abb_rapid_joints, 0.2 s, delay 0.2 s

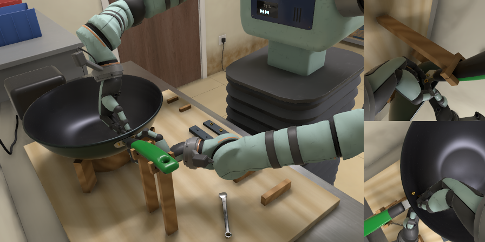R joints 72 36 -56 76 107 -83 153, 578 -19 1017, 1 88 -47, 26 -45 -85, 0, tips 11 38 104, 18 42 105, 3 41 104. L joints 57 39 -75 82 -106 -22 -6, 576 -2 1005, 38 -72 59, -44 42 79, 6, tips 15 -25 90, 15 -51 91, 6 -36 57. Torso joints 301. Base. Camera 831 485 1397, -52 -65 -56, -75 66 -7
T_ROB_R: MoveAbsJ [71.8,36.1,-55.9,75.8,107.2,-82.9,152.5], vmax, fine, tool0;
T_ROB_R: g_MoveTo 0.0;
T_ROB_R: Set_thumb [11.4,37.5,103.6];
T_ROB_R: Set_index [17.9,41.6,104.9];
T_ROB_R: Set_middle [3.2,40.9,104.1];
T_ROB_L: MoveAbsJ [56.5,38.7,-75.2,81.7,-106.3,-22.4,-6.1], vmax, fine, tool0;
T_ROB_L: g_MoveTo 5.7;
T_ROB_L: Set_thumb [14.9,-25.3,90.2];
T_ROB_L: Set_index [15.0,-50.9,91.4];
T_ROB_L: Set_middle [5.7,-36.4,56.7];
Set_torso [300.7];
Set_base [0.0,0.0,0.0];

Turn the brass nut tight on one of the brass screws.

T_ROB_R: MoveAbsJ [71.9,35.9,-56.0,75.8,107.0,-82.8,152.7], vmax, fine, tool0;
T_ROB_R: Set_thumb [14.1,51.3,97.7];
T_ROB_R: Set_index [16.4,32.4,101.1];
T_ROB_R: Set_middle [3.7,38.0,103.2];
T_ROB_L: MoveAbsJ [71.1,43.8,-91.5,84.5,-109.0,-21.3,27.3], vmax, fine, tool0;
T_ROB_L: g_MoveTo 5.8;
T_ROB_L: Set_thumb [14.9,-25.4,90.2];
T_ROB_L: Set_index [15.3,-52.5,91.4];
T_ROB_L: Set_middle [4.7,-36.3,62.4];
